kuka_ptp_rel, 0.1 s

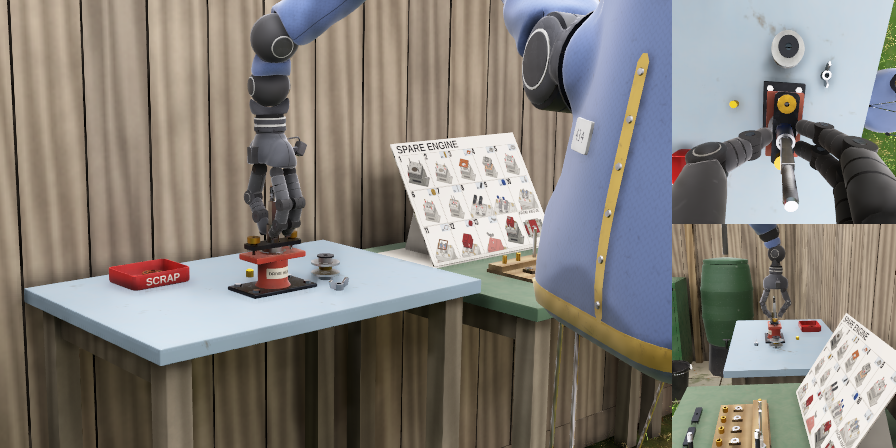R joints 7 123 -45 107 -47 23 -16, 394 -837 923, -1 3 -100, -44 90 4, 28, tips 0 -26 176, 15 24 178, -15 24 178. Torso joints 648. Base. Camera 773 1176 1322, -24 -95 -19, -97 24 1

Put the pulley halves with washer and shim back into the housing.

PTP_REL {A1 0.51, A2 0.67, A3 -0.39, A4 0.12, A5 -0.05, A6 0.57, A7 -0.25}
GRIP(61.0)
SET_thumb({thumb_x 0.0, thumb_y -4.7, thumb_z 0.0})
SET_index({index_x 0.0, index_y 5.3, index_z 0.0})
SET_middle({middle_x 0.0, middle_y 5.0, middle_z 0.0})
